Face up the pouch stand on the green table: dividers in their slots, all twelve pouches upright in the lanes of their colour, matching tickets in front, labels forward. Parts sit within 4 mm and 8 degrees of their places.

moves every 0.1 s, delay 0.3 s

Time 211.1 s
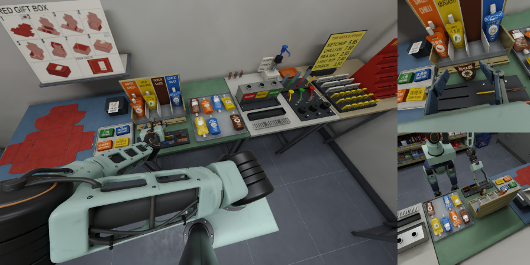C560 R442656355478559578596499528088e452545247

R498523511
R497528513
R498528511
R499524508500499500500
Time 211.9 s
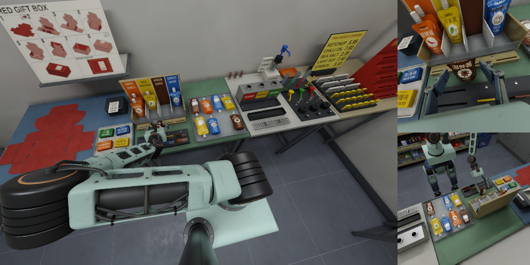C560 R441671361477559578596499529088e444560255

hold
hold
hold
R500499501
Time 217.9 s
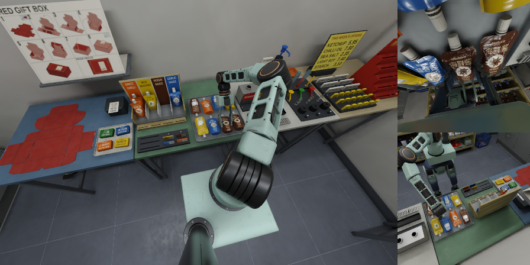C560 R547682373513579440597501522052e568576350

hold
R500500500500500500512
hold
hold
hold
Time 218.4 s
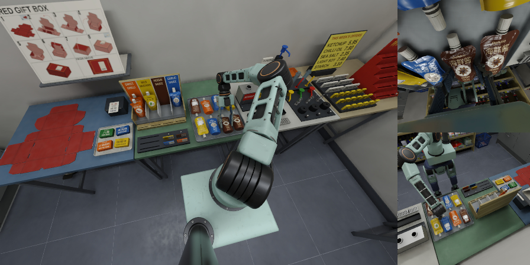C560 R547682373513579440597501522057e568576350

R500499500
R500497500501500500500
R500494500502500501500
R500488501504500501500
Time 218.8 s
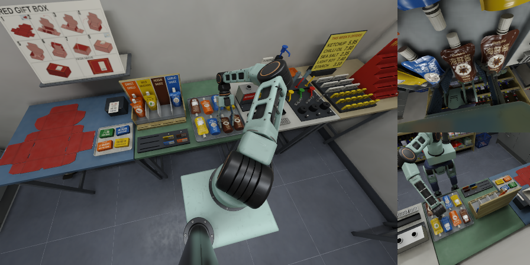C560 R547682373513579440597501522069e568576350

R499483504506500501504
R498480508510500502500
R497478512514500503508e518469481
R497475517519500505500
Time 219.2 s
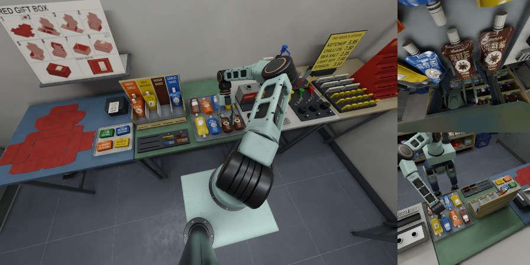C560 R547678373512581443597501522069e570572349

R497477519521500505500
R497482515517501504500
R497489510511501503500
R499495506506500502500
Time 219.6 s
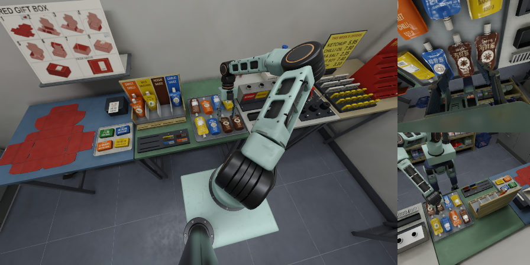C560 R545668380508593465597501523077e577559341

R500498502
R500499501
hold
hold
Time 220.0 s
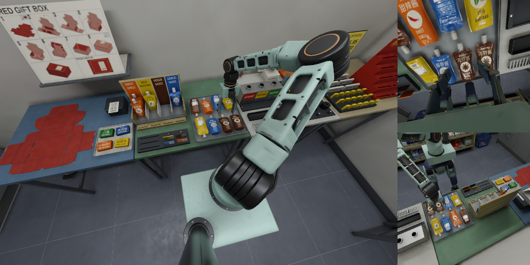C560 R545664383504598479597501523077e581550334

hold
Re495494500
Re485484502
Re477478503
Re474478504
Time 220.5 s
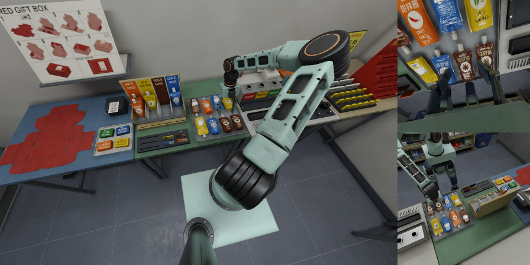C560 R544664383504598479597501523077e581549334

Re474480503
Re474483503
R499500500e474485503
Re482490502
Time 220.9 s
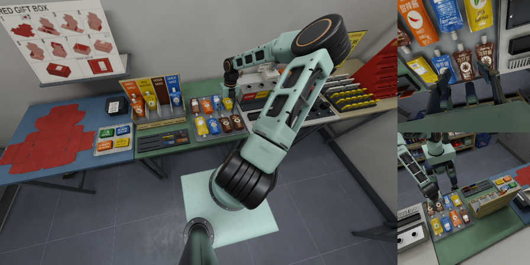C560 R545664383504598479597501522077e572542335

R500499500
hold
hold
hold
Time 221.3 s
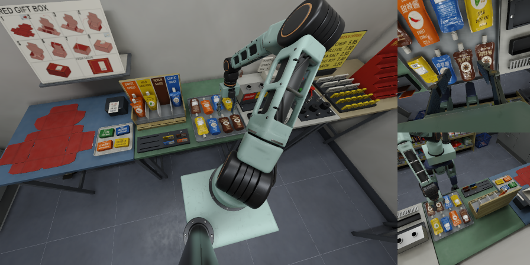C560 R545664383504598479597501522077e562535337

R501507496499500500497e505505501
R502514491498500499490e512512503
R503522487496501499500e517520505
R504527486495501499500e514524508
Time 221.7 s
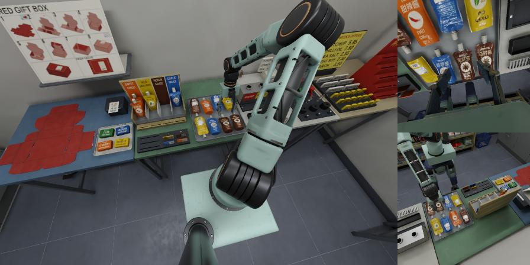C560 R545664383504598479597501522077e562535337

R503528491
R501525497499500500500
R500519501
R500515502
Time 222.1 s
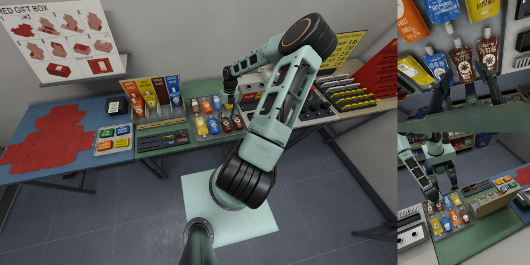C560 R546674378505596473598501521067e567543339

R499509503
R499504502500500500490
R500501501
hold
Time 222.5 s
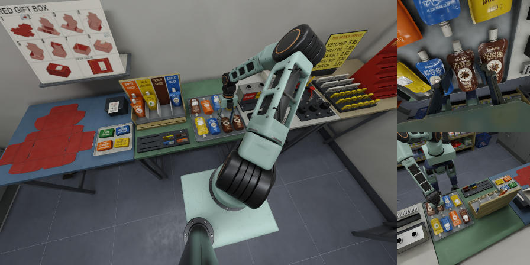C560 R546682378505596473598501521067e568550343

hold
R500500500500500500490
hold
R500499500500500500490
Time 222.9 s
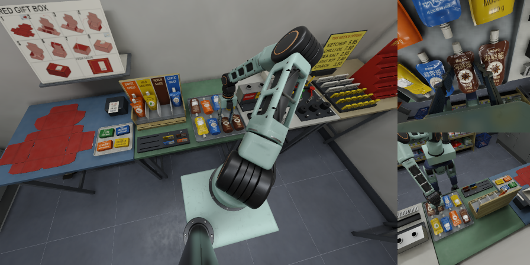C560 R546682379505596473598501521057e568551343

R500498500500500500490
R500498500
R500498500500500500496
R500499500501500500500
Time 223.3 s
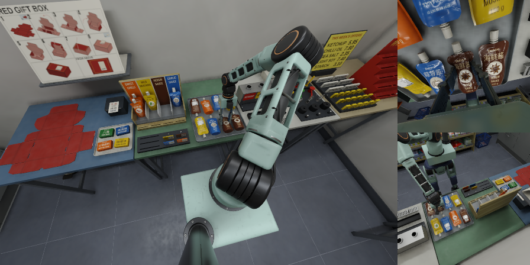C560 R546682378505596473598501521040e568551343

R500497499505500501500
R501494498510500502500
R502489497517500503500
R501485497524500504500
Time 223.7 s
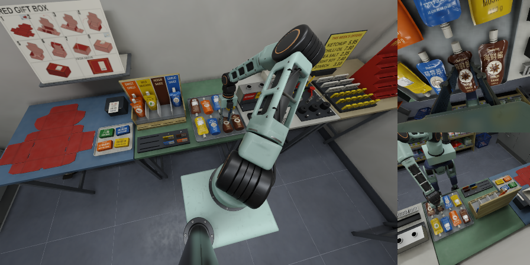C560 R546682378505597474598501521036e568550343

R499483506526500505500
R496483517526500506500
R493487524522500505500
R491490525516500505500
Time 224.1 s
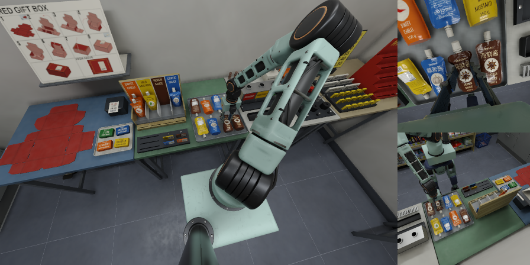C560 R546677377500600503598500521036e569536333

R491491526514499504500e443493513
R493491527517500504500e442500515
R494488530523500504500e452508516
R497489522526500505500e463517519
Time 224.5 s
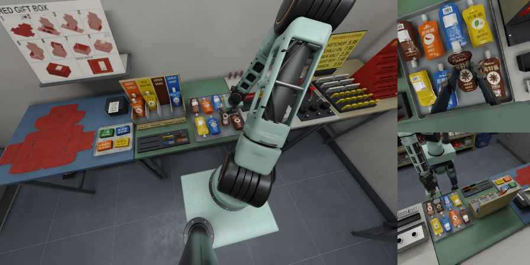C560 R544672387492594532598501521036e553524331

R502491506527501505500e470528524
R504494493528501505500e478543531
R504496485528501505500e496554534
R505499481527501505500e506567535
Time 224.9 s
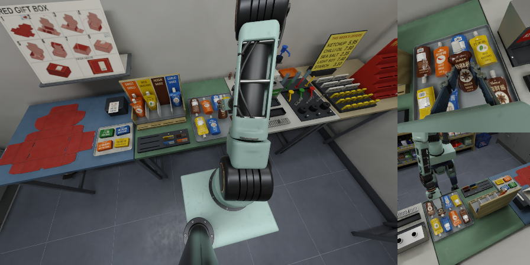C560 R542667397485577562598502521036e532528338

R505502480527500505500e508582534
R503503482524500505500e510581525
R503503486517500504500e513561513
R502503491511500503500
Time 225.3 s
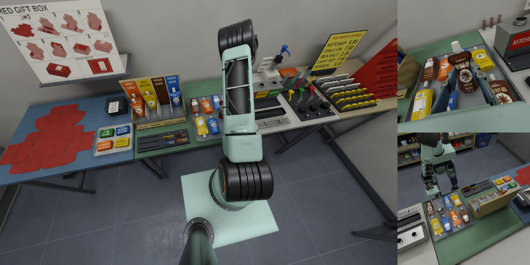C560 R544665391482545587598500520036e528549351

R501501496506500502500
R500501498
hold
hold
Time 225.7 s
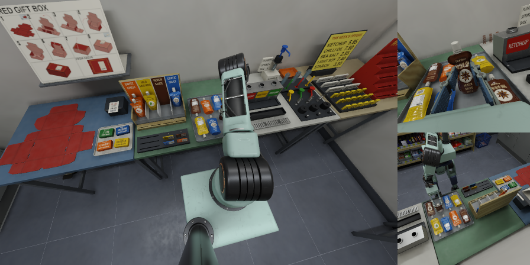C560 R545666386480524595598499520036e532574359

hold
hold
hold
hold
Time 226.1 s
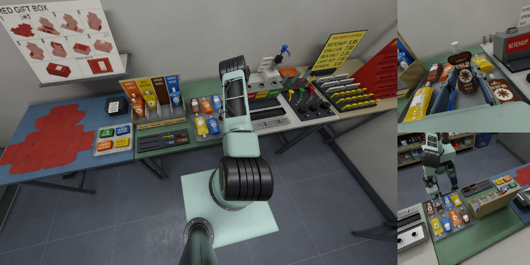C560 R545666385480523595598499520036e533576359

R498496502
R496491504
R494486506
R492481509
R488479510501499500500e481477496
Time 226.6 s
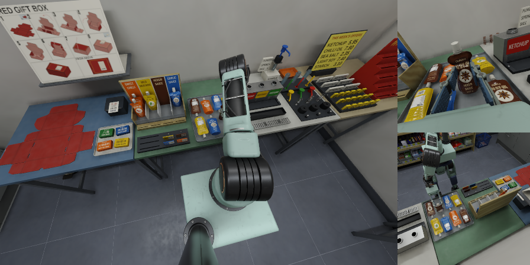C560 R544665386480523595598500520036e533575359

R483480510e470480495
R475482509e458481493
R468484509e451483489
R465484508e447483485
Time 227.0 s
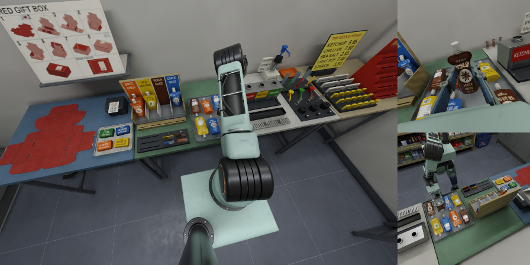C560 R540657390480522595598499521036e527566357

R464484508e447484480
R465485508e449484476
R465485508e452484472
R464485508500500500500e453484468
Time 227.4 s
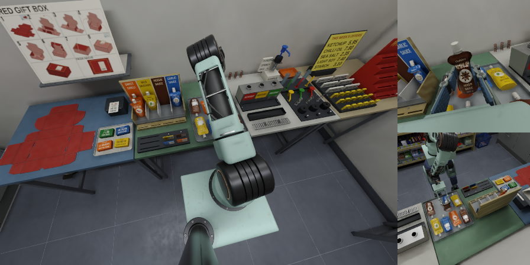C560 R526650394479523595598499521036e507559352

R464486507e458484466
R464488504e470484470
R464492500
R462496497e480488475
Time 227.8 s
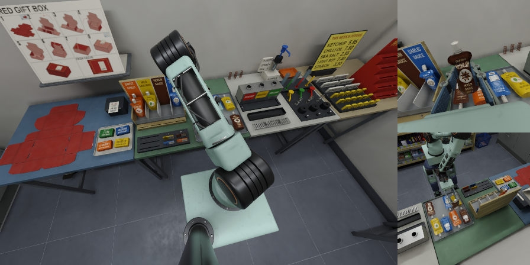C560 R511644398479523595598499522036e485552340

R461499495e473495470
R460500494e475496470
R460500494e476497469
R462500494e477498468
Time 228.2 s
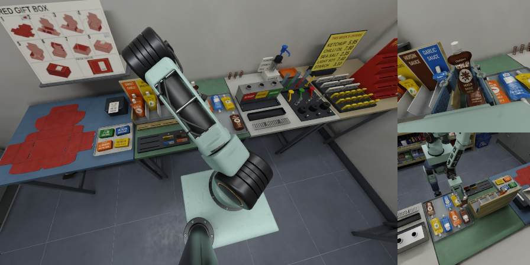C560 R494641398479523595598499521036e474545327

R460499493e477500464
R461499493e479500464
R462499494e481502464
R463500495e481504463
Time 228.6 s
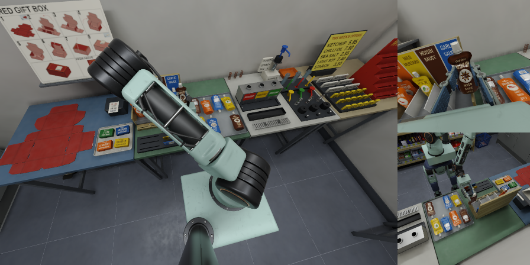C560 R477641395479522595598499521036e463544313

R463500495e482508462
R467500499e485509469
R471501503e487512473
R478501508e489514479
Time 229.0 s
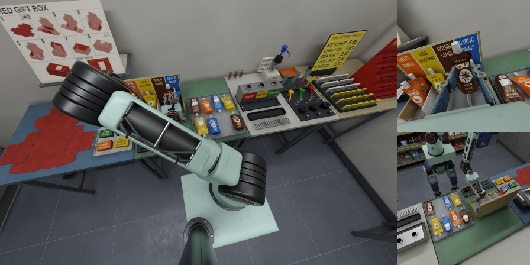C560 R460641393479522595598499521036e454545297

R483501511e491514486
R489501515e495510497
R493501516e499505507
R496501514e500504509
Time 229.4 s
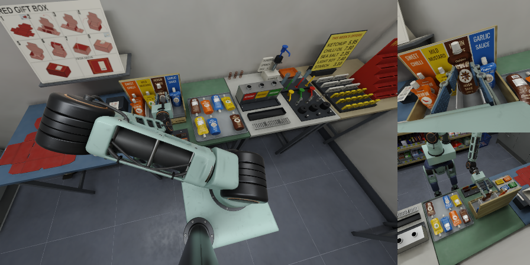C560 R449641395480522595598498521036e448550285

R497501512e500503507
R497500508e500502505
R499499505e500501503
Re500500501
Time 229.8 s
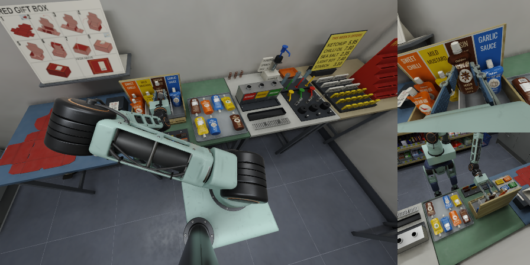C560 R446642401480522595598498521036e447554286

hold
R500500500
hold
hold
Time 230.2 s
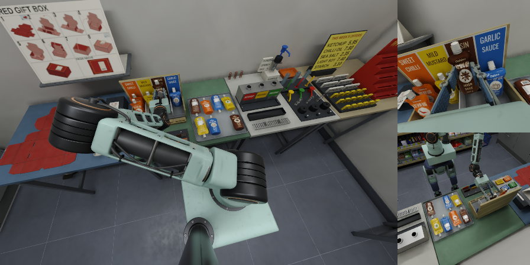C560 R445642403480522595598498521036e447555287

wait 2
R501502502
R502506504
R501514504
R500521503
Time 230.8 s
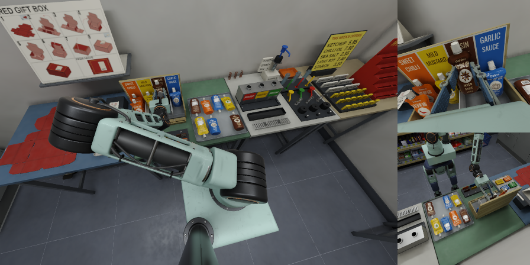C560 R445642404480522595598498521036e447555288

R499525502
R500524501
R501519501
R502514501
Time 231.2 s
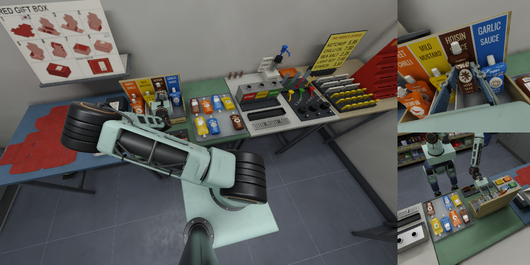C560 R446650405480522595598498521036e446560290

R501510501
R500508501
R500506500
R500503500
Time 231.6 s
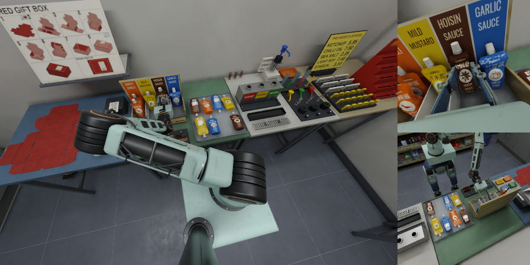C560 R446658406480522595598498521036e444569292

R500501500
hold
hold
hold
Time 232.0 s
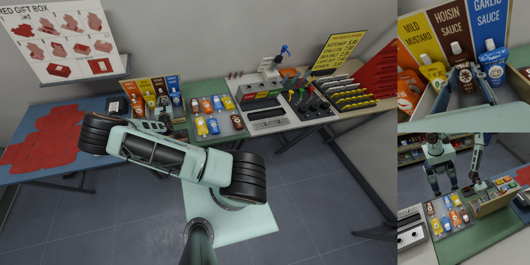C560 R446660406480522595598498521036e444571293

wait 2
R500500501
R500500502
R500500502
R500500502
R499501501
hold
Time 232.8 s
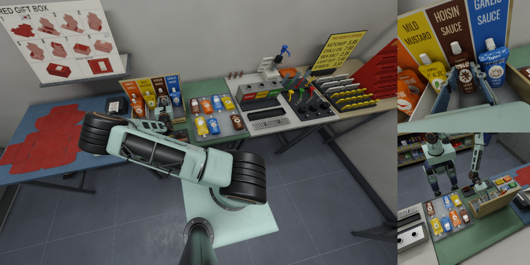C560 R446660407480522595598498521036e444572293

R500501500
hold
hold
hold
